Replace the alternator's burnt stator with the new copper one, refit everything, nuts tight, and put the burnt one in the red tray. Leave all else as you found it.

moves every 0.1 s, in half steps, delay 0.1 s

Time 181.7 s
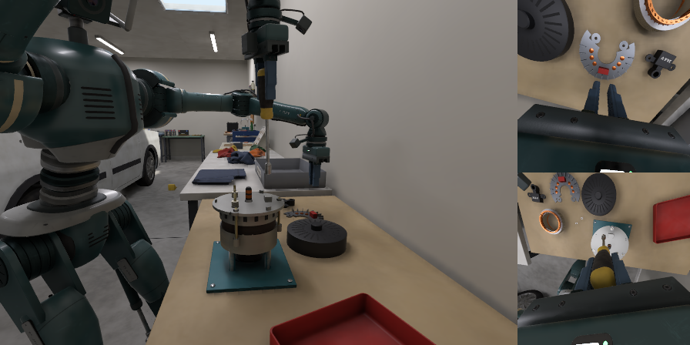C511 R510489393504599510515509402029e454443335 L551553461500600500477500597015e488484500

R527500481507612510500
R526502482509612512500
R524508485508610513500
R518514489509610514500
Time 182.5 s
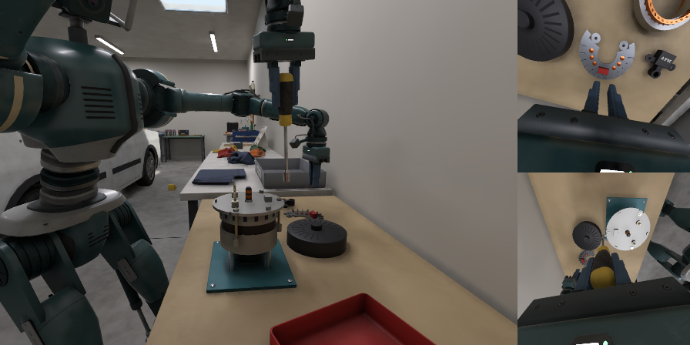C511 R518495388506599514402508485029e452440337 L551553461500600500477500597015e488484500

R500524500506578512500
R500516500504552508500
R500508500502528504500
hold
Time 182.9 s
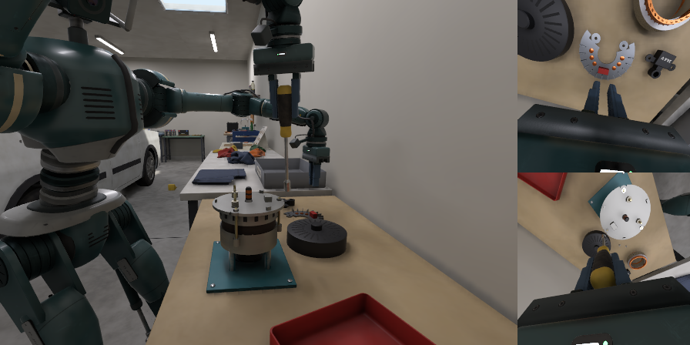C511 R518499388506599515406501535029e451439338 L551553461500600500477500597015e488484500

hold
hold
R481504496502500501500
R466512489
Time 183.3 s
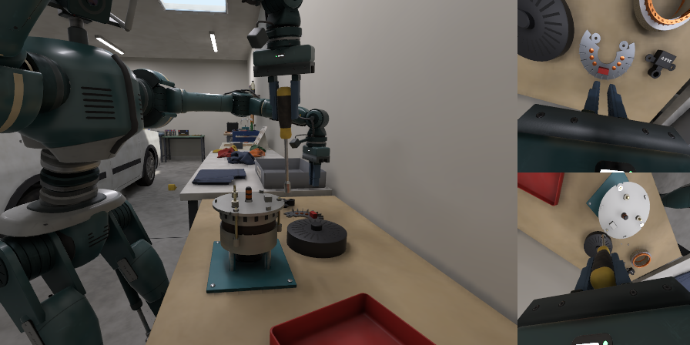C511 R517500388506599515407501537029e451438337 L551553461500600500477500597015e488484500

R473512489
R491512496
R500510500
R500506500
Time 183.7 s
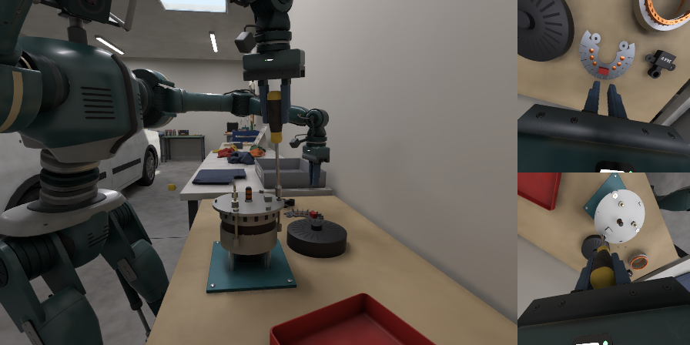C511 R513503387506599515407500537029e449438333 L551553461500600500477500597015e488484500

R498502496
R498502493
hold
hold
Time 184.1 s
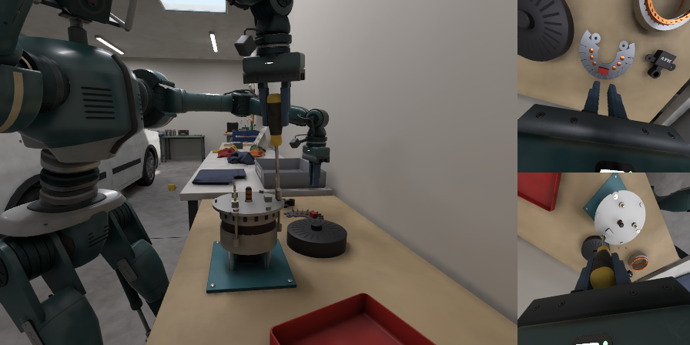C511 R513503386506599516407500537029e449438333 L551553461500600500477500597015e488484500

R500500500
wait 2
R500498503
R502496504
R502500504
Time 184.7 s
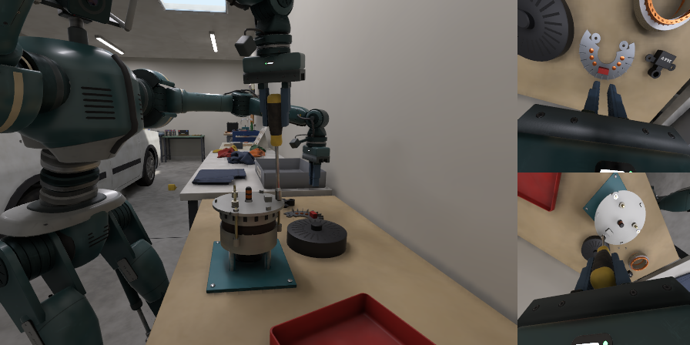C511 R513503386506599515407500537029e449438333 L551553461500600500477500597015e488484500

R500504503
R500506500
hold
R500506500
hold
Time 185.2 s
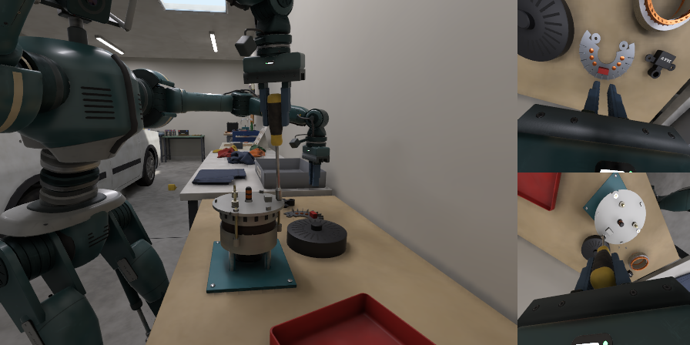C511 R513503387506599515407500537029e449438333 L551554461500600500477500597015e488484500

hold
R500502500
R500500500
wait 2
R498500499
R498500496
R498502496
hold
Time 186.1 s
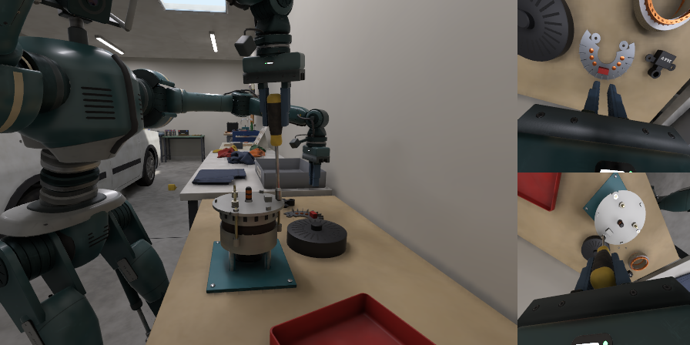C511 R513503386506599515407500537029e449438333 L551553461500600500477500597015e488484500

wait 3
R500502500
hold
R500504500
hold
hold
R502502504498494499500
R504502511497490500500
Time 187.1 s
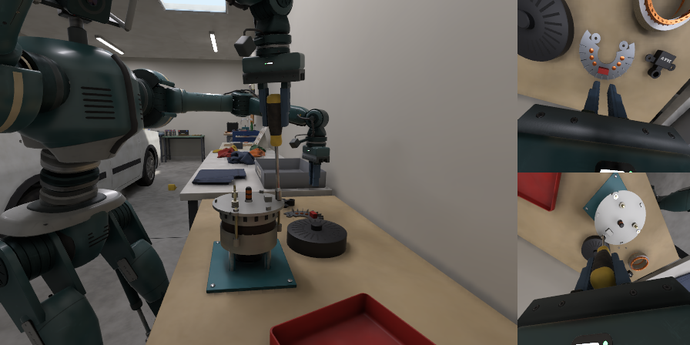C511 R513503386506599515406501535029e449438333 L551553461500600500477500597015e488484500

R508500519493492502500
R509500524488490503500
R509500524486466502500
R508502519488436499500
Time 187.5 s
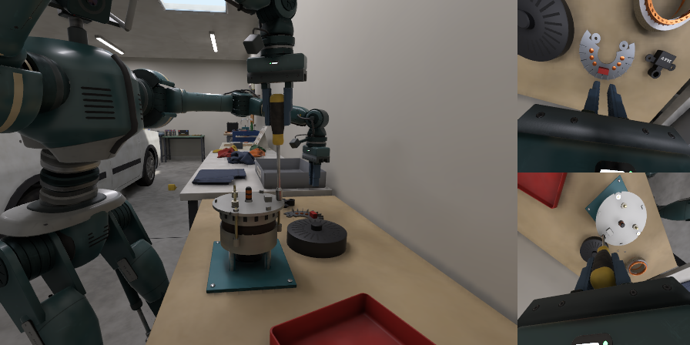C511 R515503391502600505401502516029e453439341 L551553461500600500477500597015e488484500

R504502511494422498500
R502502504500420497500
R499500502501416496500
R499500502501414496500
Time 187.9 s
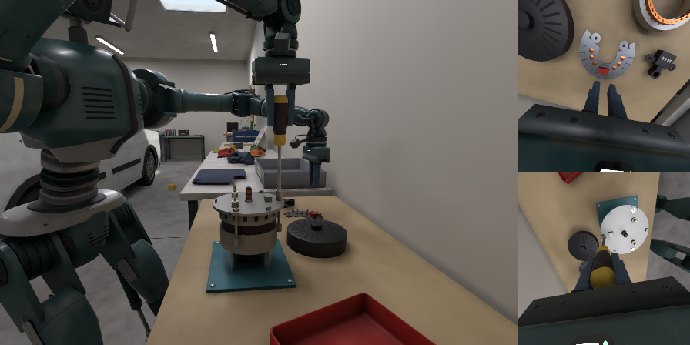C511 R515503391501600504406502467029e455443341 L551553461500600500477500597015e488484500

R501502506498414496500
R502502507496422499500
R502502507497452500500
hold
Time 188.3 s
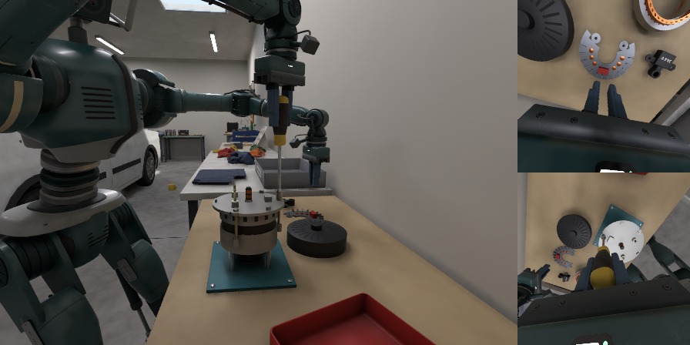C511 R515504393500600501436501423029e458447342 L551553461500600500477500597015e488484500

hold
hold
R500500503500452500500e503504502
R502500504497404500500
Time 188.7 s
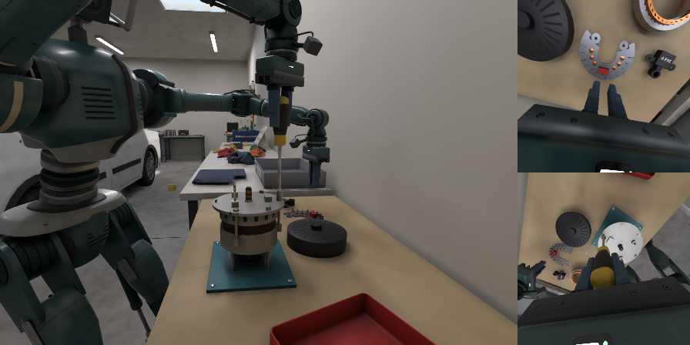C511 R515504393500600500457500410029e458447343 L551553461500600500477500597015e488484500

R500500503498384499500
R500500500500386500500
R500500500503386500500
R500500500502384501500
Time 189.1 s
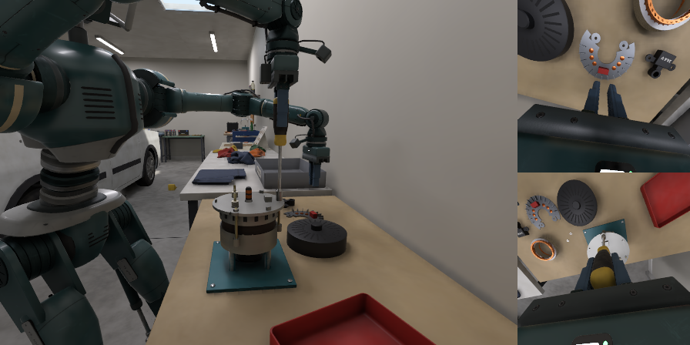C511 R516504393499600499529500404029e460451342 L551553461500600500477500597015e488484500

R499500502500384500500e506512499
R499500502500384500500
R499500502503384500500
R500500500502382501500
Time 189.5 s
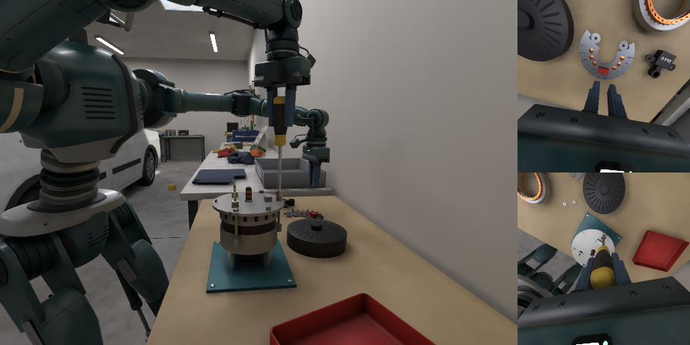C511 R516504393500600499595500470029e461454341 L551553461500600500477500597015e488484500

R500500500502384501500
R499500502500384500500
R499500502500384500500e501510496
R499500502502384501500
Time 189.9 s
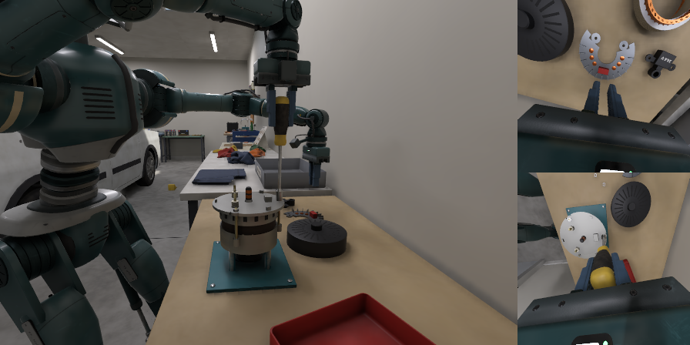C511 R516504393500600499585500553029e462457341 L551553461500600500477500597015e488484500

R500500500502382501500
R499498502502384501500
R499498502502382501500
R499498502500382500500e501506498
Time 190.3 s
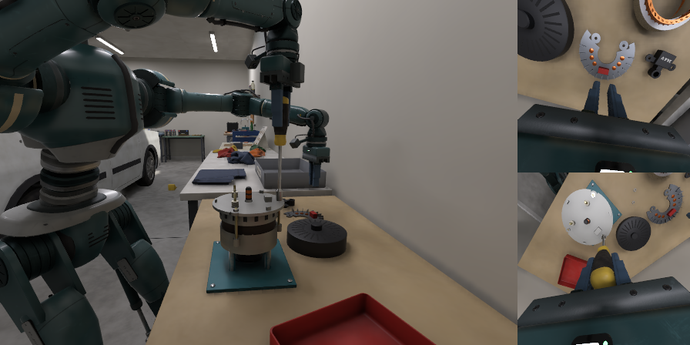C511 R516503393501600499525501597029e463460340 L551553461500600500477500597015e488484500

R499500502501384498500
R502498501502392501500
R502490501502432501500
R500484503502482501500
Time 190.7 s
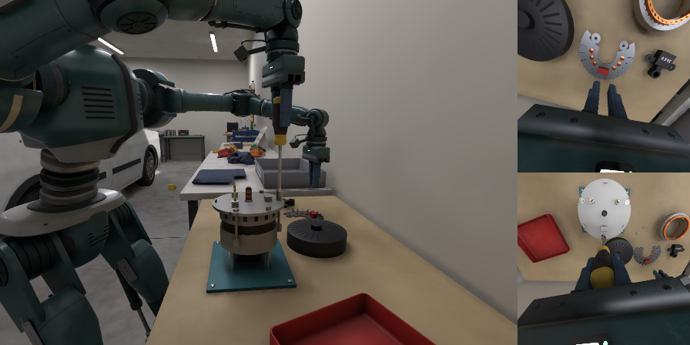C511 R516503393500600499455500589029e463461341 L551554461500600500477500597015e488484500

R499486502501544498500
R498494499500594500500
R500498497499614502500
R501500498499618502500e495484504
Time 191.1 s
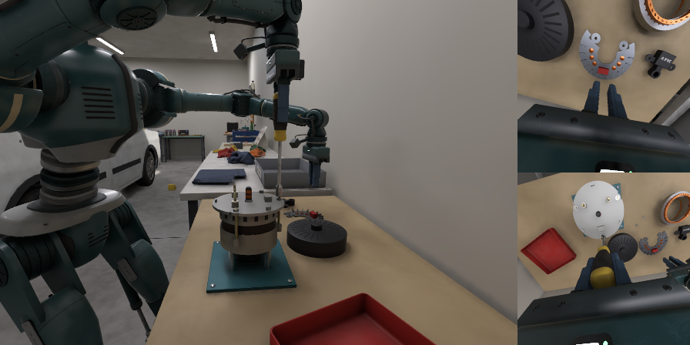C511 R516501393500600500509500600029e463459341 L551553461500600500477500597015e488484500

R500500500500616500500
R500500500500618500500
R498500499500618500500
R498500499500618503500
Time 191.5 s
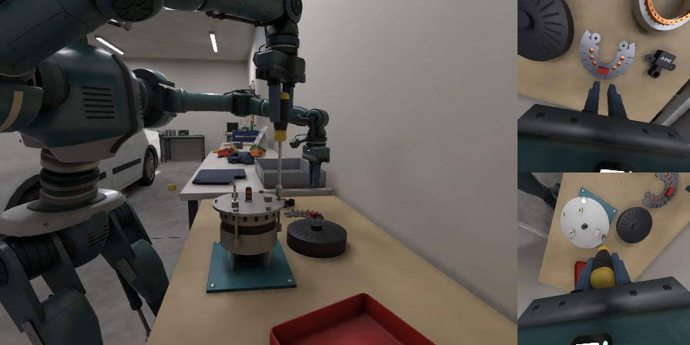C511 R516501393500600499588500548029e462456341 L551553461500600500477500597015e488484500

R500500500500618503500
R500500500500618500500
R500500500500616500500e493482502
R498500499499620502500
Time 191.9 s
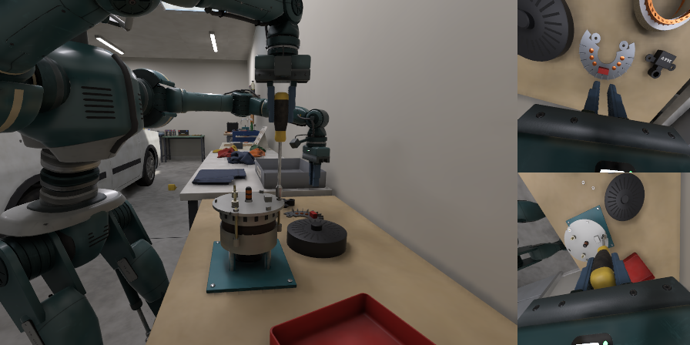C511 R516501393499600500593500464029e461454342 L551554461500600500477500597015e488484500

R500500500499620502500
R500500500499620502500
R500498497500620500500
R498500499500616500500
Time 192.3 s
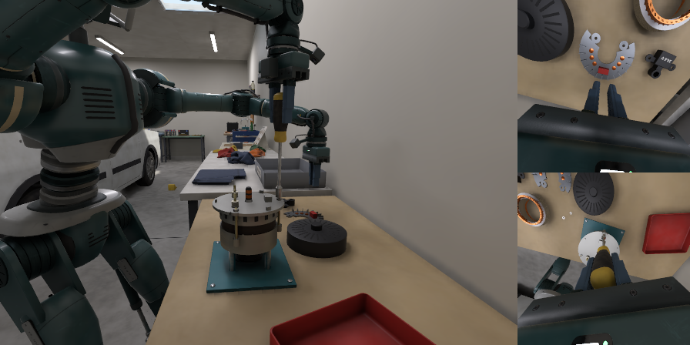C511 R516502393499600500530500405029e460451342 L551553461500600500477500597015e488484500

R498500499500616503500
R500500500500618503500e491480508
R500500500499618502500
R500500500500612500500
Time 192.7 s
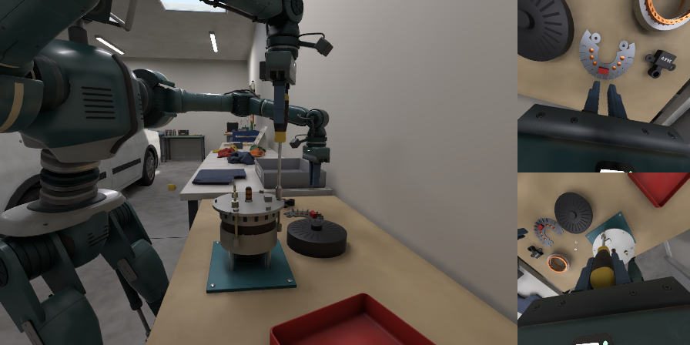C511 R516502393499600500456500410029e458447344 L551553461500600500477500597015e488484500

R500506500500570500500
R500510500
R500510500499504502500
hold
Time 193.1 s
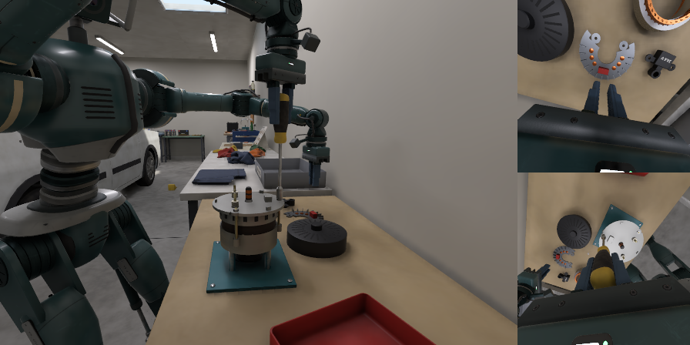C511 R516502393500600500430500429029e457446344 L551553461500600500477500597015e488484500

hold
hold
R500510500500450500500
R500508500500400500500
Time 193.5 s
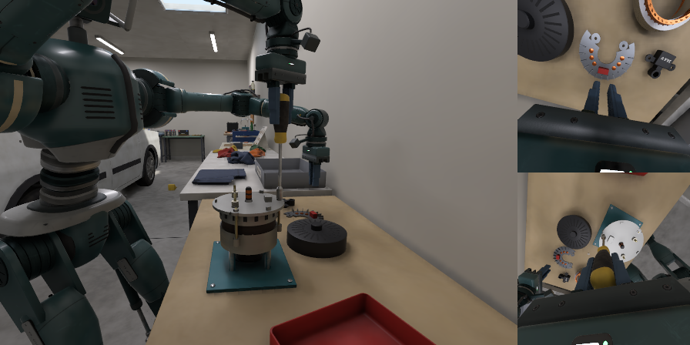C511 R516502393500600500440500420029e458446344 L551553461500600500477500597015e488484500

R500508500500380500500
R500508500501380498500
R500508500501380498500e506516492
R502508501501378498500e506516495
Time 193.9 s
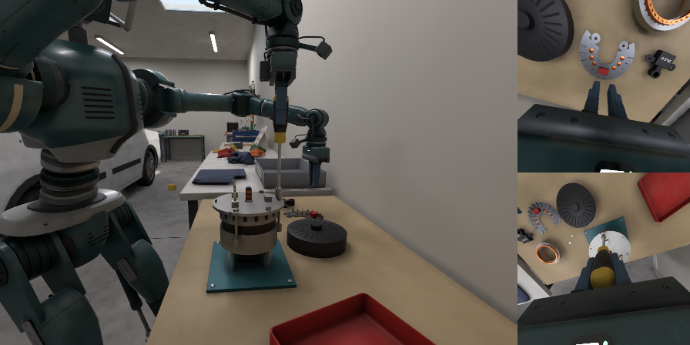C511 R515502393499600500522500403029e459450343 L551553461500600500477500597015e488484500

R503508502501380498500e506518495
R503508502501380498500e508518493
R502508501503378500500e507520490
R502508501503380500500e508518493
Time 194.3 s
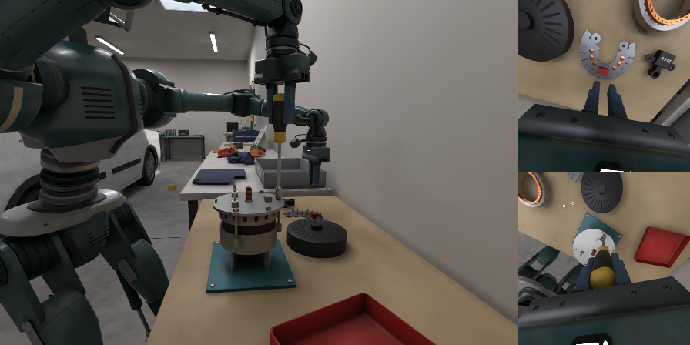C511 R516502393499600498589500455029e461453342 L551553461500600500477500597015e488484500

R502508501503380500500e506518492
R500508503503378500500e506518492
R500508503503378500500e506518492
R500508503502378501500e506518495
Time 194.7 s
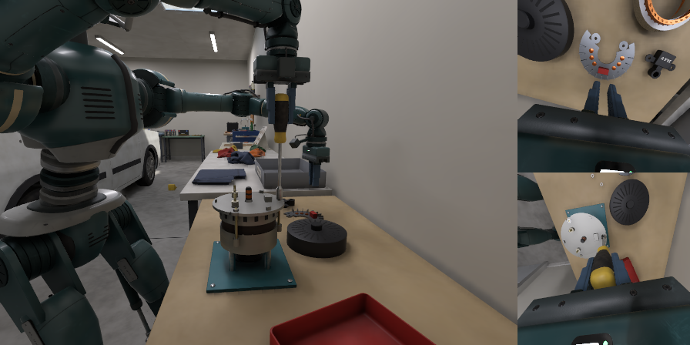C511 R516502393501600499587500549029e462455341 L551553461500600500477500597015e488484500

R502508501502378501500e507516498
R502506501502378501500
R500500503502380501500
R499498502501384498500
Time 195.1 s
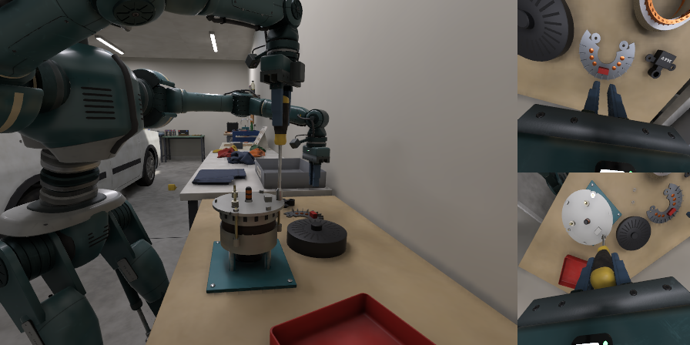C511 R516503393500600499526501596029e463459341 L551553461500600500477500597015e488484500

R499498502501384498500
R502498501503388500500
R502490501502430501500
R500484503500482500500
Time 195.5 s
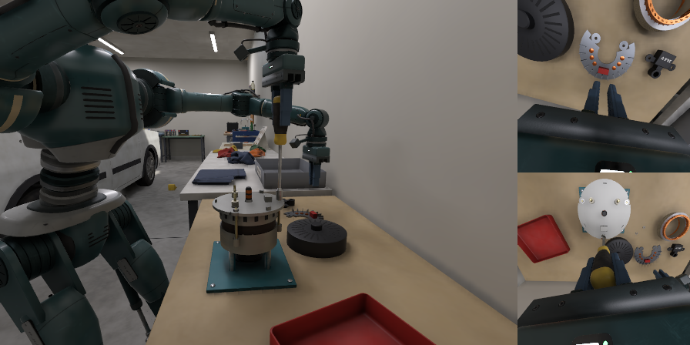C511 R516502393500600500455500589029e463461341 L551553461500600500477500597015e488484500

R499486502501544498500
R498494499500594500500
R500498497499616502500
R500500500499618502500e495484504
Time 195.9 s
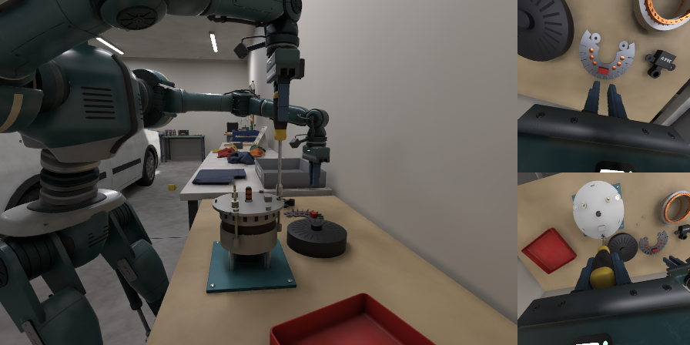C511 R516501393500600499520501598029e463459341 L551553461500600500477500597015e488484500

R500500500500618500500
R498500499500618500500
R500502497502618501500
R501500498502620501500
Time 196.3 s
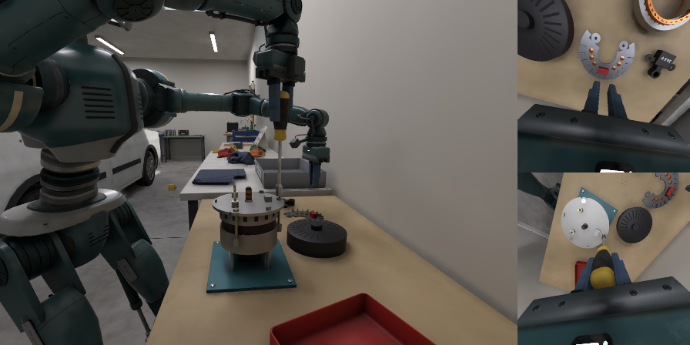C511 R516501393500600499583500556029e462456341 L551553461500600500477500597015e488484500

R500500500499618502500
R499500502499618502500
R498500499499618502500e492482504
R500500497500620500500
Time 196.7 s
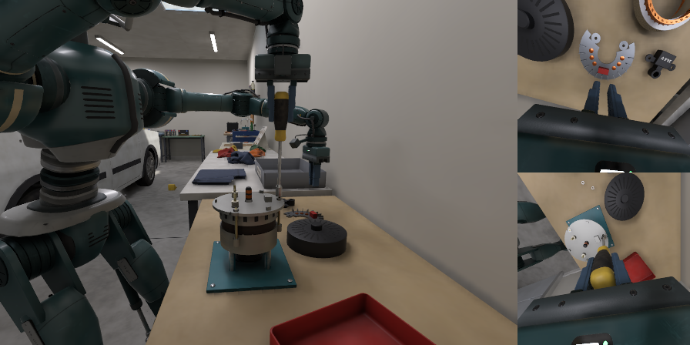C511 R516501393499600499592501462029e461454342 L551554461500600500477500597015e488484500

R500500500500620500500
R500500500499618502500
R500500500500618503500
R500500500500618500500
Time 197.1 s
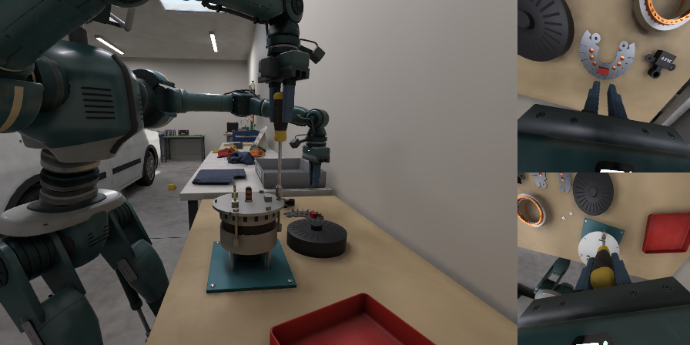C511 R516501393499600500539501408029e460451343 L551553461500600500477500597015e488484500

R498500499500616500500
R498498499499620502500e490478507
R500500497500618503500
R500500500499612502500
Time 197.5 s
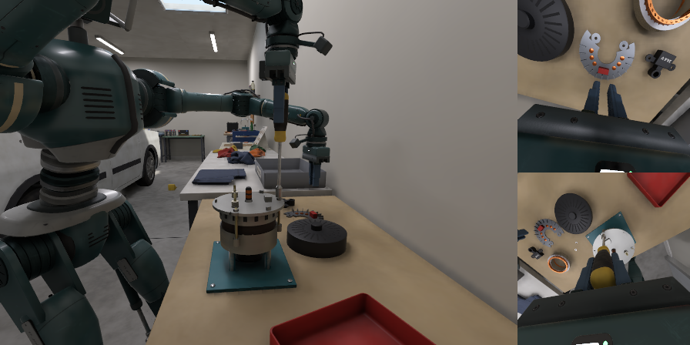C511 R516501393499600501454500411029e458447344 L551553461500600500477500597015e488484500

R500506500499568502500
R502510501500524500500
R500510500
hold
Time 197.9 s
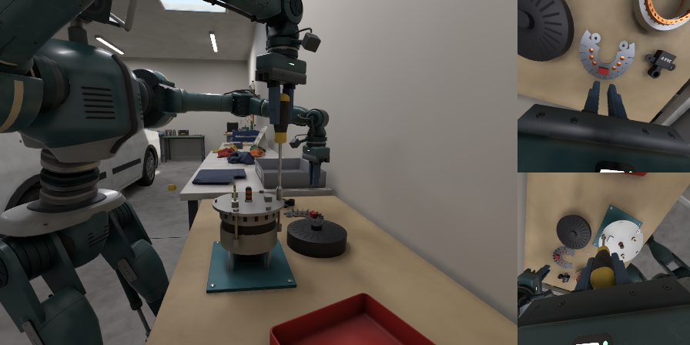C511 R516502393500600500430500429029e457446344 L551553461500600500477500597015e488484500

hold
hold
R500508500500450500500
R499508502500402500500
R500504500501382498500
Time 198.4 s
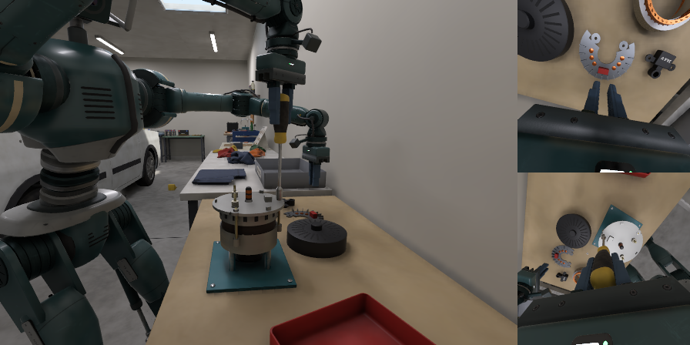C511 R516503393500600500449500414029e458448343 L551554461500600500477500597015e488484500

R500500500501382498500e506514495
R500500500501380498500
R500500503500382500500
R500500503500384500500
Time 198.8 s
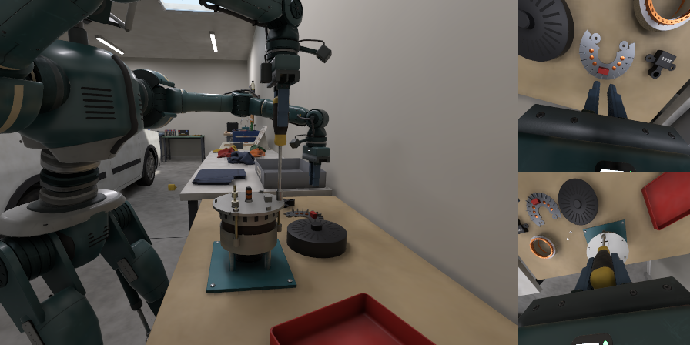C511 R516503393500600500534500406029e460451342 L551553461500600500477500597015e488484500

R499500502503384500500
R500500500503382500500
R500498500503380500500
R499498502500380500500e504508498
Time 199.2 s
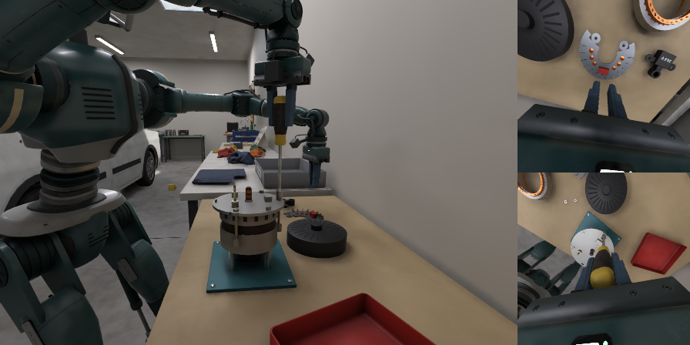C511 R516503393500600499594500465029e461455341 L551553461500600500477500597015e488484500

R499498502502382501500
R499500502502384501500
R499500502503384500500
R499500502503382500500
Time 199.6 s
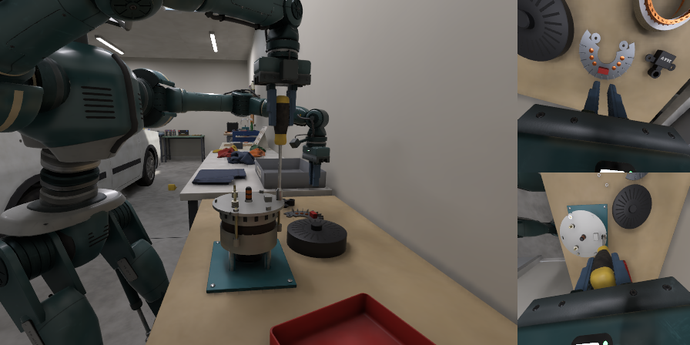C511 R516503393500600499587500550029e462457341 L551553461500600500477500597015e488484500

R500500503502382501500
R500500503500380500500e502506501
R500500503501382498500
R500498500503382500500
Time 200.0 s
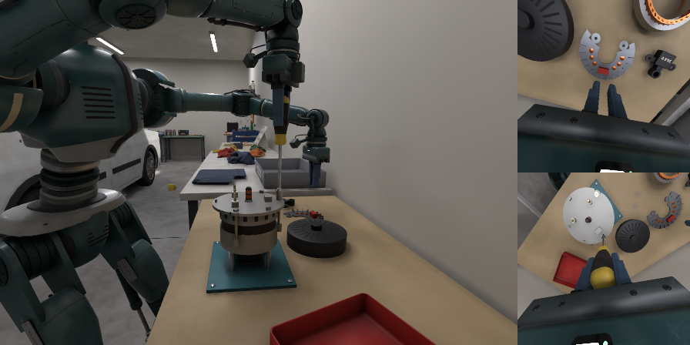C511 R516503393500600499506501600029e463459341 L551553461500600500477500597015e488484500

R502498501503390500500
R500490503503430500500
R500482503501482498500
R499484502501546498500
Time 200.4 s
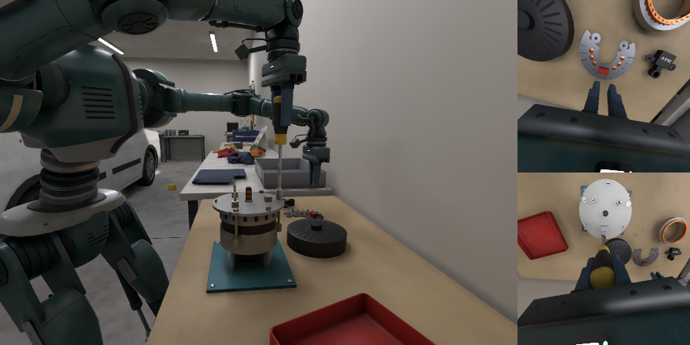C511 R516501394500600500457500590029e463460341 L551553461500600500477500597015e488484500

R500492500502592501500
R500498497500614503500
R498500499499616502500
R498500499499618502500e495484504
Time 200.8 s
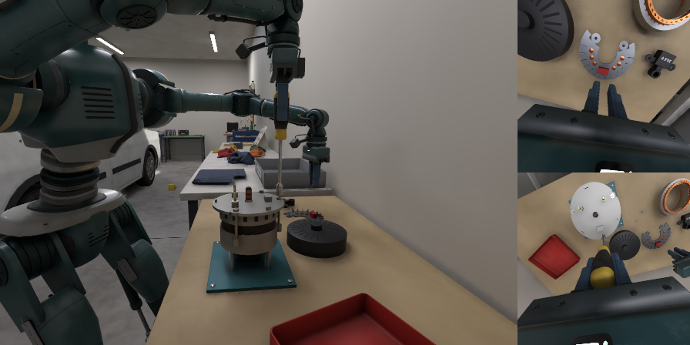C511 R516501393500600500521500598029e463458341 L551553461500600500477500597015e488484500

R500500500499618502500
R500500500500618500500
R500500500500620500500
R500500497499618502500
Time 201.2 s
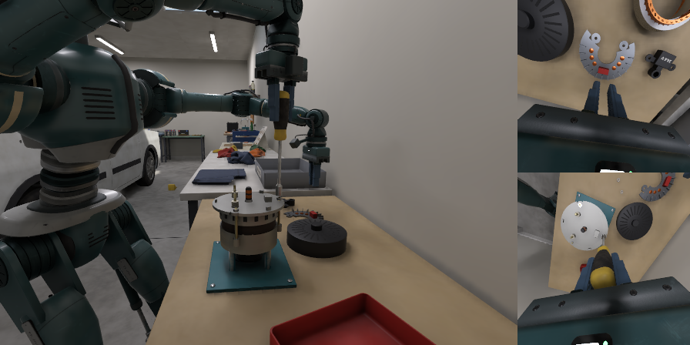C511 R516501393500600499589500546029e462455341 L551553461500600500477500597015e488484500

R498500499500618503500
R500500500500618500500
R501500498500620500500e493482502
R500500500499618502500
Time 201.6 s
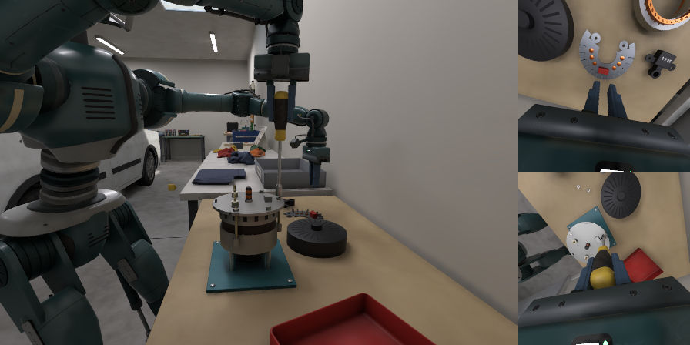C511 R516501393500600499592500461029e461453342 L551553461500600500477500597015e488484500

R500500500500618503500
R498500499499616502500
R498500499499618502500
R500500500500620500500
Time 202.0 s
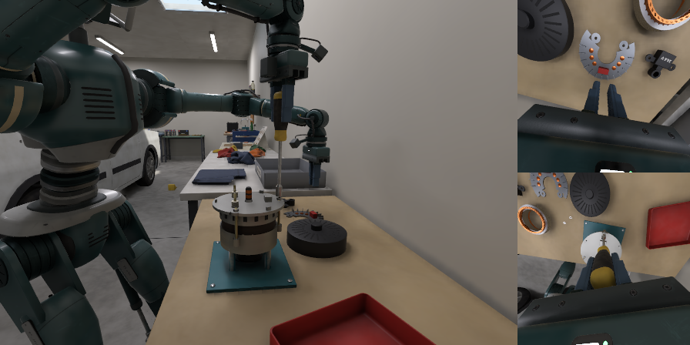C511 R516501393499600500518500402029e459450343 L551553461500600500477500597015e488484500

R500500500500618500500e491478506
R498500499500616503500
R500500500500610503500
R500506500499572502500
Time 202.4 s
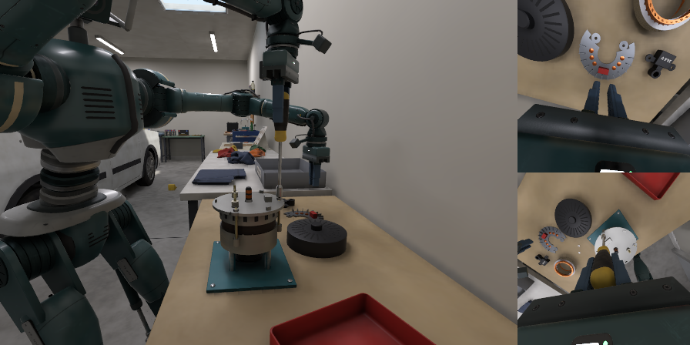C511 R516501393499600501445500416029e458446344 L551553461500600500477500597015e488484500

R500512500
hold
hold
R501510498
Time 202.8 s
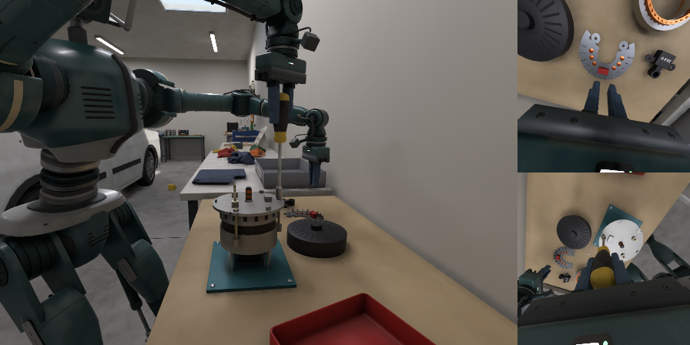C511 R516502393499600501429500430029e457446344 L551553461500600500477500597015e488484500

hold
R500510500500492500500
R500510500500450500500
R502510501500406500500
R503510500500384500500
